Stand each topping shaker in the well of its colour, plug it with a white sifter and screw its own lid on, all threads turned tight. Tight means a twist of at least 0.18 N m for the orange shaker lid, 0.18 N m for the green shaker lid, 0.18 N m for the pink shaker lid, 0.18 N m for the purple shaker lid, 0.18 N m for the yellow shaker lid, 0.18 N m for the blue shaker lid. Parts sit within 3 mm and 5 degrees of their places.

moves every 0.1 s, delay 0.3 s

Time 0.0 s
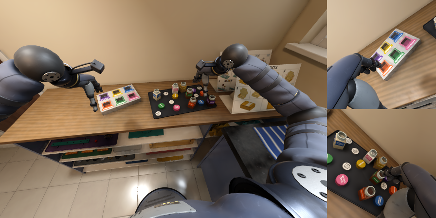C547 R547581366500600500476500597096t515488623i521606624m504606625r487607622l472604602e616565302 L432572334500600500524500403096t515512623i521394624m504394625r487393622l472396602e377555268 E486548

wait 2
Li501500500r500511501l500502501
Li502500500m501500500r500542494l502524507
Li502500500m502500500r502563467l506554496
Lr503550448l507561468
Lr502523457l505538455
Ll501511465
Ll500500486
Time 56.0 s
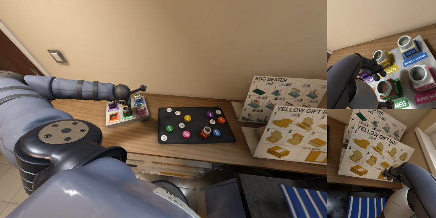C550 R626561248500600500555500584096t515488623i521606624m504606625r487607622l472604602e611533150 L449620362498600501548502412047t515484625i524422626m506422625r490460560l478460554e388547313 E534550

L560502482500507499500r500500502
L559503481500507500500r500500502
L559503482500507500500m501500500r500500502
L559503483500507499500r500500502e559521523
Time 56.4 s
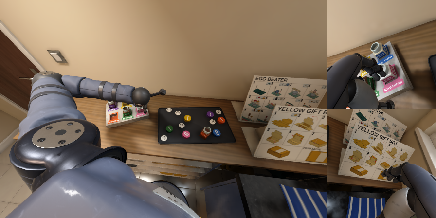C550 R626561248500600500555500584096t515488623i521606624m504606625r487607622l472604602e611533149 L475619354499600500538501407047t515485624i523422626m506423625r490460563l479461559e402556328 E534550

L559504482500507499500e561516519
L559503482499507500500e564503517
L559503482499507500500e567487515
L559502482500507499500e568475511
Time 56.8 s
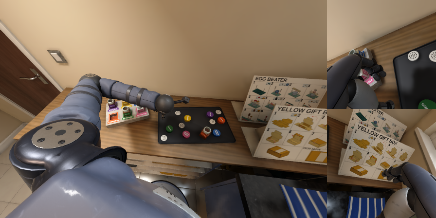C550 R626561248500600500555500584096t515488623i521606624m504606625r487607622l472604602e611533150 L501621346499600501528501404047t515485625i523422626m507423625r490460566l479461559e427567341 E534550

L559502482500507499500e567471505
L558502482500507499500e563480497
L557503482500507499500e557494490
L555504483500507499500
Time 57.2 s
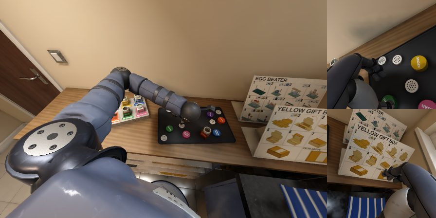C550 R626561248500600500555500584096t515488623i521606624m504606625r487607622l472604602e611533150 L527622338499600500517500402047t515485625i523422626m507423625r490460566l479461559e457563348 E534550

L549505485500507499500
L540506488500506500500
L529507491500505500500
L518507494500505499500e514501493
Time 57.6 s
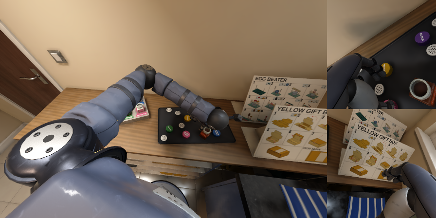C550 R626561248500600500555500584096t515488623i521606624m504606625r487607622l472604602e610533150 L552624331500600501507501400047t515485625i523422626m507423625r490460566l479461559e483559345 E534550

L508505497
hold
hold
hold
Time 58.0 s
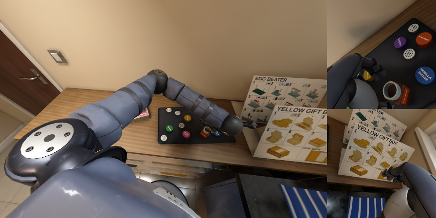C550 R626561248500600500555500584096t515488623i521606624m504606625r487607622l472604602e610533150 L563627328500600501500501400047t515485625i523422626m507423625r490460566l479461559e494561340 E534550

L499505500499500500500
L499510500
L499513501
L499513501
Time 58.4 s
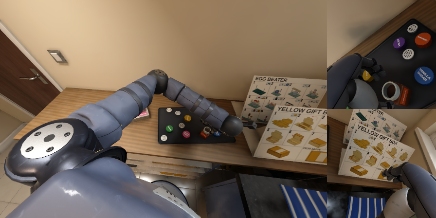C550 R626561248500600500555500584096t515488623i521606624m504606625r487607622l472604602e611533150 L564627327500600500499500400047t515485625i523422626m507423625r490460566l479461559e494561339 E534550

L499510500
L500507500
hold
hold
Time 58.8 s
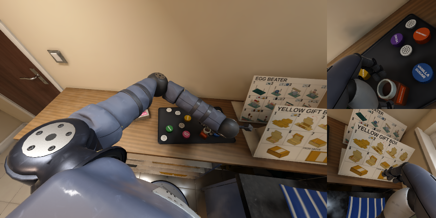C550 R626561248500600500555500584096t515488623i521606624m504606625r487607622l472604602e611533150 L563633328500600500499500400047t515485625i523422626m507423625r490460566l479461559e494564339 E534550

hold
Lt500495500i500506500m500505500
hold
Lt500495500i500506500m500505500
Lt500495500i500507500m500501500
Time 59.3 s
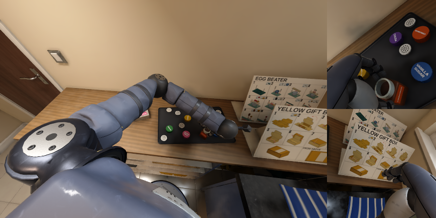C550 R626561248500600500555500584096t515488623i521606624m504606625r487607622l472604602e611533150 L563634328500600500499500400047t515485625i523422626m507423625r490460566l479461559e494565339 E534550

Lt500496500i500506500
Lt500500499i500507500
Lt500497500i500504499m500502500
Lt501489498i499506498m499505499r500500498l500499499
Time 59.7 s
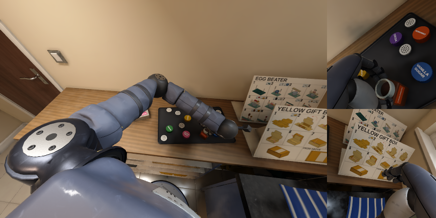C550 R626561248500600500555500584096t515488623i521606624m504606625r487607622l472604602e611533150 L563634328500600500499500400035t515479625i524430626m507427625r490460566l479461559e494565339 E534550

Lt502482496i499508497m499508497r500500497l500500497
Lt502483496m500506498l501500497
L498496500500499500500t502486497m500503499r500500497l501500497
L496486501500497500500t501488497r500500497
L488477503500495500500t501489498l500500498
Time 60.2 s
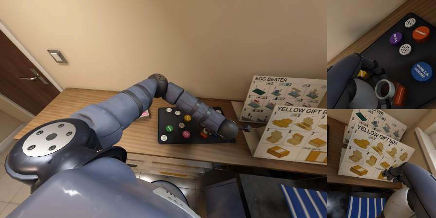C550 R626561248500600500555500584096t515488623i521606624m504606625r487607622l472604602e611533150 L563634328500600500499500400032t515478624i524432626m506431625r490460564l479461558e494565339 E534550

L474474506500492500500r500500497l500500498e484483511
L460476508500489500500t502487497m500504499l500499498e476474515
L449480511500489500500t502485497i498509498r500499497l500499498e469466516
L442486512500489500500t502483496i498510497m500505498l500499498e461472515
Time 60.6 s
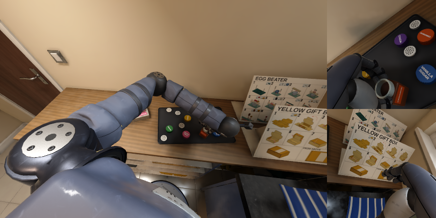C550 R626561248500600500555500584096t515488623i521606624m504606625r487607622l472604602e610533150 L561629328500600500504500400031t515477624i524432626m506431624r490460561l479461555e492563340 E534550

L439490513500489501500e453485513
L439493513500489501500r500499499l500499499e449493510
L439493513500489501500m500505499e444495507
L439493512500489501500e442495503
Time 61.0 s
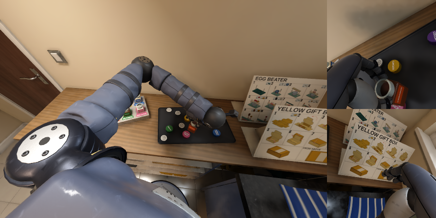C550 R626561248500600500555500584096t515488623i521606624m504606625r487607622l472604602e610533150 L540620332501600500520500402031t515477624i524432626m506431625r490459558l479460552e478551347 E534550

L439492512500488500500r499499499e440493498
L440493512500488501500e438493493
L440493512500489501500e438496486
L440493512500489501500e435497480
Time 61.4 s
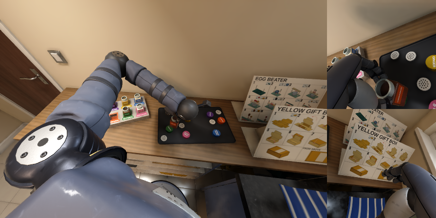C550 R626562248500600500555500584096t515488623i521606624m504606625r487607622l472604602e610533149 L513617338500600500536500407031t515477624i524432625m506431625r490459557l478459551e454548349 E534550

L440493512500489500500e434497472
L440492512500489500500
L440492512500489501500
L440492512500489501500
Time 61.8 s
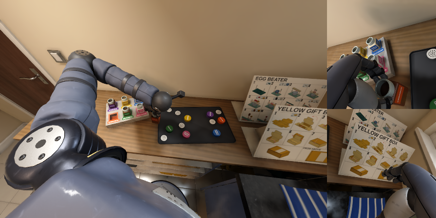C550 R626561248500600500555500584096t515488623i521606624m504606625r487607622l472604602e611533150 L486614343500600500551500414030t515477624i524432625m506431625r490458556l478459551e425546343 E534550

L440493512500489500500
L440493512500489500500
L440493512500489501500
L441498512501489501500
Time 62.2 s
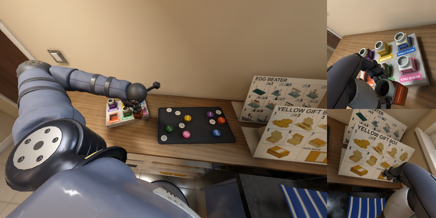C550 R626561248500600500555500584096t515488623i521606624m504606625r487607622l472604602e611533150 L460611348500600500565500424030t515477624i524432625m506431625r490458556l478459551e398547325 E534550

L443506512501489500500e481507456
L452516510500489500500e489504471
L466526507500489501500e496501489
L480528505500490501500
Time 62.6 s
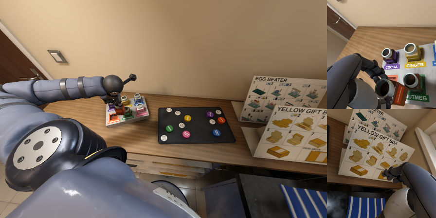C550 R626561248500600500555500584096t515488623i521606624m504606625r487607622l472604602e611533150 L434609354500600500577500436030t515477624i524432625m506431625r490458556l478459551e382550301 E534550

L492524503501492500500
L498516501501495500500
hold
L501500499500499500500
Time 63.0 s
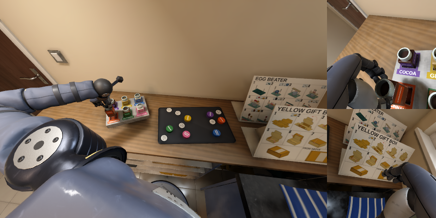C550 R626561248500600500555500584096t515488623i521606624m504606625r487607622l472604602e611533150 L417618357500600500586500449030t515477624i524432625m506431625r490458556l478459551e379551294 E534550

hold
hold
L500501500
L500503501500500501500
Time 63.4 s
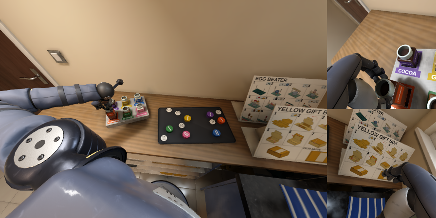C550 R626561248500600500555500584096t515488623i521606624m504606625r487607622l472604602e611533150 L417623357500600500588500453030t515477624i524432625m506431625r490458556l478459551e380550296 E534550

L501504501
L501505500
L500505500
L500505500
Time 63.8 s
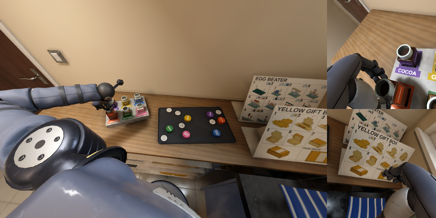C550 R626561248500600500555500584096t515488623i521606624m504606625r487607622l472604602e611533150 L417623357500600500589500454030t515477624i524432625m506431625r490458556l478459551e380550296 E534550

L500505500
L500505500
L500505500
L500505499
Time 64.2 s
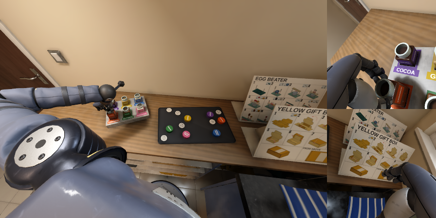C550 R626561248500600500555500584096t515488623i521606624m504606625r487607622l472604602e611533150 L417626357500600500589501454030t515477624i524432625m506431625r490458556l478459551e380550298 E534550

L500505499
L500505500
L500505500
L500505500
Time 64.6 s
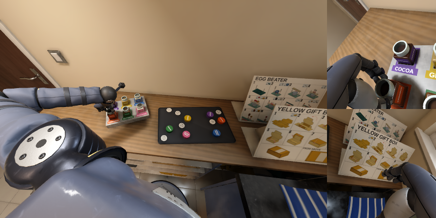C550 R626561248500600500555500584096t515488623i521606624m504606625r487607622l472604602e611533150 L417628357500600501589501454030t515477624i524432625m506431625r490458556l478459551e381550299 E534550

L500505500
L500504500
hold
hold
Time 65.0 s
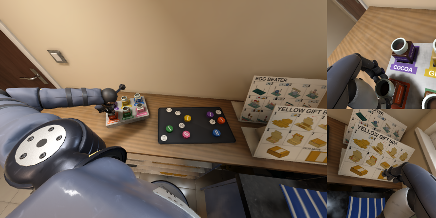C550 R626561248500600500555500584096t515488623i521606624m504606625r487607622l472604602e611533150 L417631357500600500589501454030t515477624i524432625m506431625r490458556l478459551e381550300 E534550

hold
L500501499t502489498i499507499m500504499
L500500499t500497500i500502500m500501500
L500499500t500501500i500499500m500499500
L500497500t500502500i500498500m500497500
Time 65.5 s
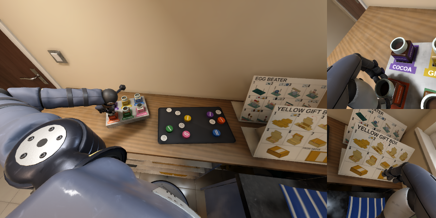C550 R626562248500600500555500584096t515488623i521606624m504606625r487607622l472604602e611533150 L417631358500600501589501454031t515477624i524432625m506431625r490458556l478459551e381550301 E534550

L502489500500501500500t500503500i500496500m500496500
L507481500501503500500t500505500i500493500m500495500r500500501l500500501
L519476502500506500500m500495500r500500503
L533476503500507500500r500501503l501502505
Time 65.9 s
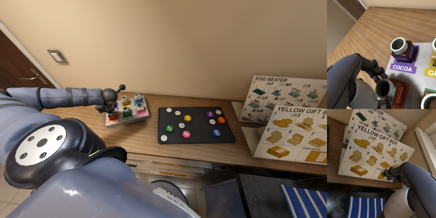C550 R626561248500600500555500584096t515488623i521606624m504606625r487607622l472604602e611533150 L417630357499600500588501453035t515479624i524430626m506429625r490458556l478459551e381550300 E534550

L547484506500508500500r500502507l500501503
L557494507499508500500r500501505l501502504
L562501508499508500500r500500504l501502503
L562505507500508500500r500500502l501501503
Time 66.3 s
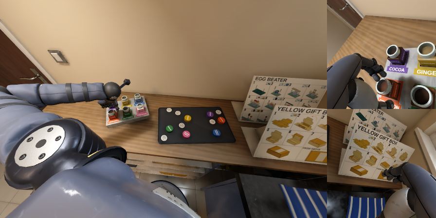C550 R626561248500600500555500584096t515488623i521606624m504606625r487607622l472604602e611533150 L428621359500600501584501446045t514484624i524423626m506423625r490459559l478460554e383550303 E534550

L561506506500509500500r500500502e547496548
L561506506500508500500e551495544
L561506507500508499500l500499501e554497538
L561506507500508499500e555499531
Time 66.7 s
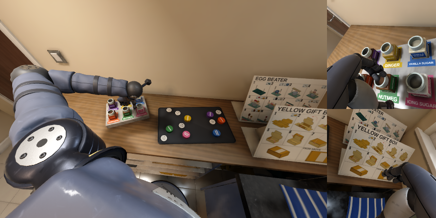C550 R626562248500600500555500584096t515488623i521606624m504606625r487607622l472604602e610533149 L455621361499600501576501435046t515484624i524423626m506423625r490460565l479462558e397549324 E534550

L561505507500508500500l500500501
L561506506500509500500
L561507506500509499500
L561507506500508499500e554504511
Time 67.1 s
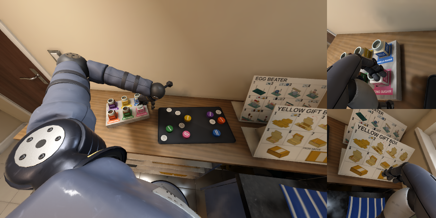C550 R626561248500600500555500584096t515488623i521606624m504606625r487607622l472604602e611533150 L482624365500600501568501427046t515484624i524423626m506423625r490460566l478461559e421547341 E534550

L559512506500508500500
L555518506500509500500
L543525505500509499500
L528529504500508499500
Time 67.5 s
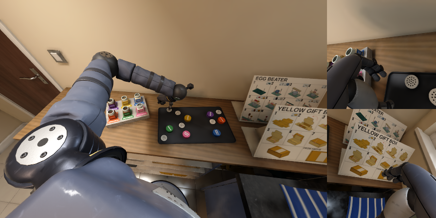C550 R626561248500600500555500584096t515488623i521606624m504606625r487607622l472604602e611533150 L509627368500600500558501419046t515484624i524423626m506423625r490460566l478461560e446549349 E534550

L514526502500507499500e516513497
L504520501501505499500e507508498
L500511500
L499505500500501500500
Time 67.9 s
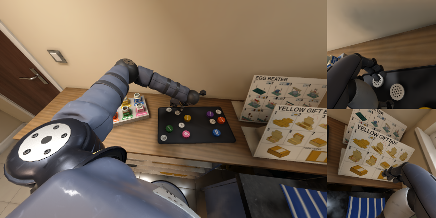C550 R626561248500600500555500584096t515488623i521606624m504606625r487607622l472604602e611534150 L526638370500600500547500412046t515484624i524423626m506423625r490460566l478461560e463555349 E534550

hold
hold
L498504500
L498509500
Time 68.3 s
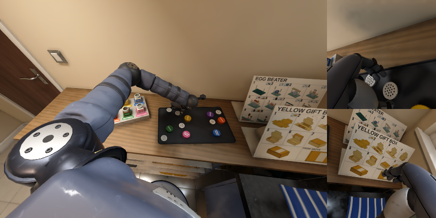C550 R626562248500600500555500584096t515488623i521606624m504606625r487607622l472604602e611533150 L527643370500600500544500410046t515484624i524423626m506423625r490460566l478461560e466558348 E534550

L498513500
L500513500
L500511500
L500507500
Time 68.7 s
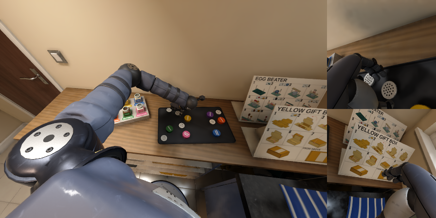C550 R626561248500600500555500584096t515488623i521606624m504606625r487607622l472604602e611533150 L526645370500600500544500410046t515484624i524423626m506423625r490460566l478461560e466560348 E534550

L500504500
hold
Lt501500500
hold
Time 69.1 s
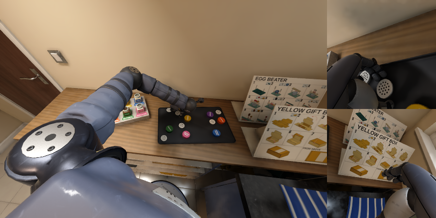C550 R626562248500600500555500584096t515488623i521606624m504606625r487607622l472604602e610533150 L526649370500600500544500410046t514484624i524423626m506423625r490460566l478461560e467562348 E534550

Lt501496500i500505500m500504500
Lt501495500i500506500
Lm500504500
Lt500495500i500507499m500504500
Lt500495500i500507500m500504501
Li500506500m500504500
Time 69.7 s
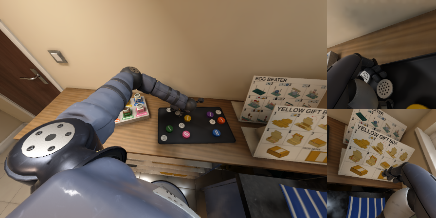C550 R626562248500600500555500584096t515488623i521606624m504606625r487607622l472604602e611533150 L526649370500600500544500410041t515482624i524425626m506426625r490460566l478461560e467563348 E534550

Lt501494500i500505500m500505500
Li499507500m500505500
Lt501498500i499505500m500505500
Lt501493499i499503499m500501499
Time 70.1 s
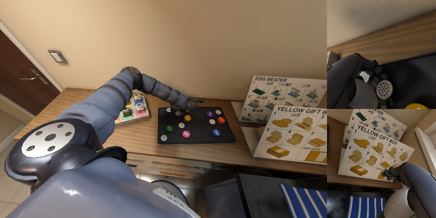C550 R626562248500600500555500584096t515488623i521606624m504606625r487607622l472604602e611533150 L526649370500600500544500410034t514480625i524432626m506431625r490460566l478461560e467563348 E534550

Lt501487497i499504498m500502498r500500498l501499498
Lt502482497i499506498m500504498r500500497
L499500500t501484496m500505498l501499497
L496492501i499508498m500506498r500500497
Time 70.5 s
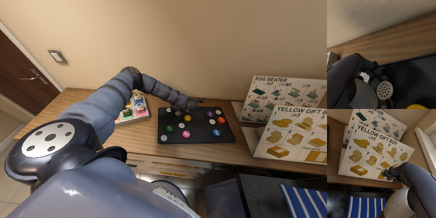C550 R626562248500600500555500584096t515488623i521606624m504606625r487607622l472604602e611533150 L526649370500600500544500410032t514481625i524434626m506433625r490460566l478461560e467562348 E534550

L492481502t501486497r500500497l500500498
L482474503l500500498e480479505
L471472505r500500497l500500498e468479504
L458475508e456480502
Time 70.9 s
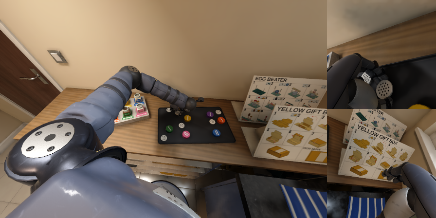C550 R626562248500600500555500584096t515488623i521606624m504606625r487607622l472604602e610533149 L525647370500600500544500410030t515478624i524433626m506433625r490460562l479460556e466562348 E534550

Re500501500 L449479511r500499497l500499498
L444484511
L443486512
L442489511r500499498l500499498
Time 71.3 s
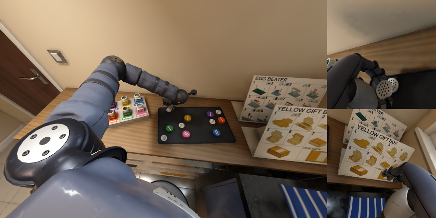C550 R626561248500600500555500584096t515488623i521606624m504606625r487607622l472604602e611533150 L510635373500600500544500410030t515478624i524434626m506433625r490460559l479460554e452552350 E534550

L442488511
L443488511
L443488511r500498499
L443488512
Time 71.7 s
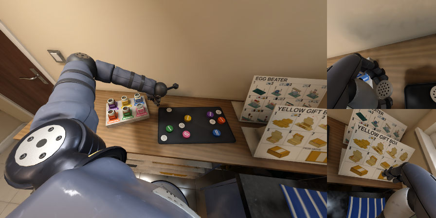C550 R626561248500600500555500584096t515488623i521606624m504606625r487607622l472604602e611533150 L485629378500600500544500410030t515478624i524434626m506433625r490458557l478458552e427548344 E534550

L442489512
L443490511
L445491510
L452495509
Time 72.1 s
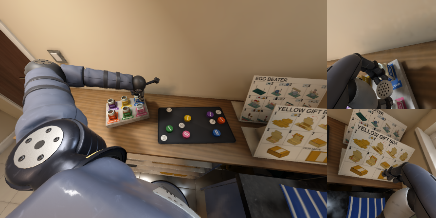C550 R626561248500600500555500584096t515488623i521606624m504606625r487607622l472604602e611533150 L460624383500600500544500410030t515478624i524434626m506433625r490457556l478458551e404547330 E534550

L460500508
L473506506
L485509504
L493507502
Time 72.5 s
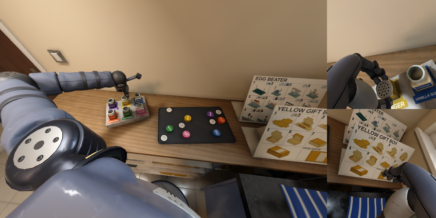C550 R626561248500600500555500584096t515488623i521606624m504606625r487607622l472604602e611533150 L437621387500600500544500410030t515478624i524434626m506433625r490456556l478458551e390549315 E534550

hold
hold
hold
hold
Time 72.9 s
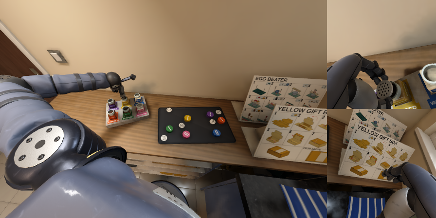C550 R626561248500600500555500584096t515488623i521606624m504606625r487607622l472604602e611533150 L431624388500600500544500410030t515478624i524434626m506433625r490456556l478458551e387549311 E534550

hold
L501501502
L501503503
L501505502
L500505500
L500505500
